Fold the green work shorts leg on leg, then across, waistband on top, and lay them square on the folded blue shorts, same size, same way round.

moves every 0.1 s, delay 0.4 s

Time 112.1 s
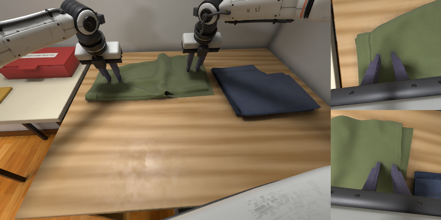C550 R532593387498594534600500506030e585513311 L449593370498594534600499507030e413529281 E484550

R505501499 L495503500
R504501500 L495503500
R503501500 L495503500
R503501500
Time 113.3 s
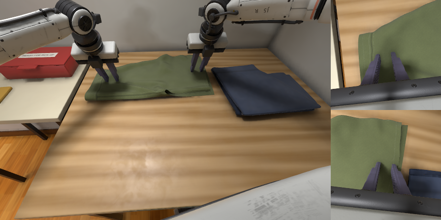C550 R536593386498594534600500506030e588513310 L446593370498594534600499506030e412529280 E484550

R498486502 L501483499
R498485502 L503483499
R498486502500499500510 L503486498500500500510
R496489504501500500500 L504489497501500500500
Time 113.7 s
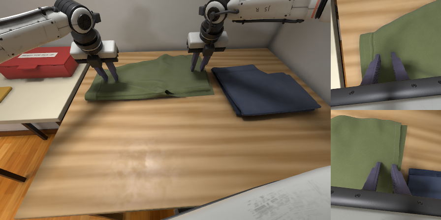C550 R536591385498594534600500506030e589513310 L446592369498594534600500507030e412529280 E484550

R494492506502501500520 L505491495502500500520
R490493509502500500500 L507493493502501500500
R486492511502500500515 L509493491502501500510
R483493513502500500500 L511493490502500500500e495491496
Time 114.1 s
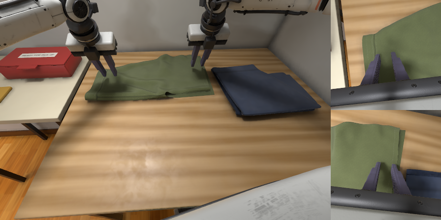C550 R535585386498594534600500507030e588511309 L446585369498594534600500507030e412525280 E484550

R481493515503501500510 L512493488502500501510
R479494516503501500500 L514495487502501501500
R478494515503500500510 L515496488502500500510
R478495514503500500500 L516496489502500499500
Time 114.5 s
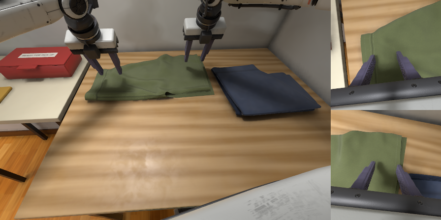C550 R532582389498593536600500507059e583510311 L449582366498593537600500506060e409524278 E484550

R478496512503500501510 L517496489502501500510
R479498509503500501500 L516498491502501500500
R481498507503500500510 L517499493502500500510
R482499504 L519499495
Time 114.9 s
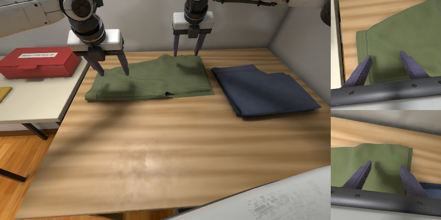C550 R522579397498592540600499506080e573511314 L455579360497591541600500506080e408520277 E484550

R482501502 L521500496
R482502501501501500500 L525502497
R480502501 L528503498501501500500e517498507
R480503500501500500500 L530503498e519497507
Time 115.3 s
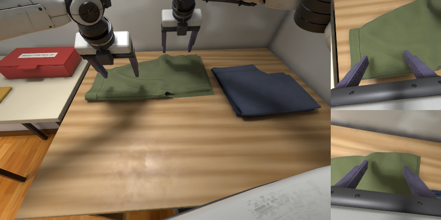C550 R513577401498590543600500505100e564512315 L463577356498590544600500505100e408519277 E484550

R480503500 L530503498501500500500e522498508
R481503500502499500500 L530504498
R482504500 L528505499501500500500
R485506500501500501500 L525505499
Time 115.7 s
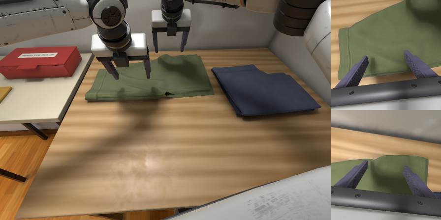C550 R505578402499590544600499504100e555514316 L474578355498589545600500505100e415519280 E484550

R487506500 L521505499
R491505500501500500500 L515505500501500500500
R494506500 L510506500
R498508500 L505508500
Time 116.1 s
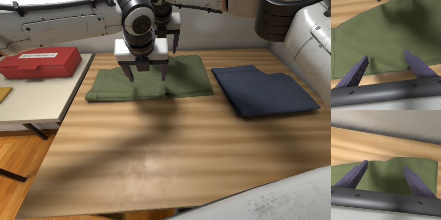C550 R496580402499589546600499505100e548516316 L487580354497589546600500505100e425519283 E484550

R500510500 L502511500
R500513500 L500513500
R500515500 L499515500
R500516500 L499516500
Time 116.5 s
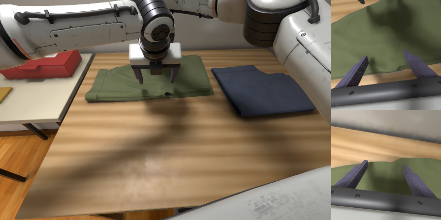C550 R492583402498589546600499505100e544518316 L494583354497588546600501505100e431521285 E484550

R500515500 L500515500e499504500
R500511500 L500510500
R500507500 L500507500
hold
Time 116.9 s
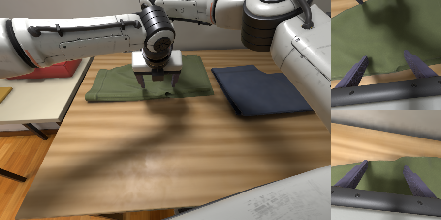C550 R492587402498589546600499505100e544521316 L494587354497588547600500505100e431524285 E484550

hold
R500503500500500500494 L500503500500500500493
hold
R501503500500500500494
